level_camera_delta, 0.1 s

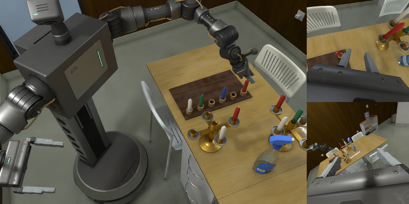R -297 616 283, 95 30 3, -2 16 -99, 110. L 438 955 891, 64 77 -8, -14 0 -99, 40. Camera 1195, -5 78 62, 100 6 0

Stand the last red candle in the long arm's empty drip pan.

R500500500500500500500 L512533540500492500500
